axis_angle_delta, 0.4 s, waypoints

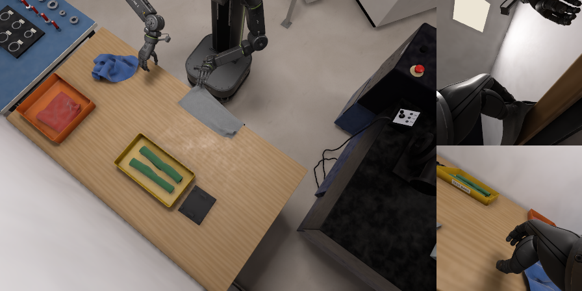R 586 -9 932, 16 19 -97, 98 -14 14, 40, tips 12 13 105, 17 66 105, 3 66 105, -11 66 102, -23 68 92. L 503 205 838, 94 34 -9, -8 -3 -100, 0, tips 13 -31 105, 17 -43 106, 4 -40 106, -10 -38 102, -23 -70 92. Base. Camera 1034 676 2095, -24 -16 -96, -55 84 0

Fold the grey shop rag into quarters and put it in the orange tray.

right position: 0.0 0.0 0.0; thumb: 0.0 -0.1 0.0; index: 0.0 0.0 0.0; middle: 0.0 0.0 0.0; ring: 0.0 0.0 0.0; little: 0.0 -0.1 0.0
left position: -0.1 0.0 -0.5; thumb: 0.5 -3.7 -2.3; index: -0.2 2.3 -1.2; middle: 0.1 1.2 -0.7; ring: 0.0 0.0 0.0; little: 0.0 0.0 0.0
base: 0.0 0.0 0.0
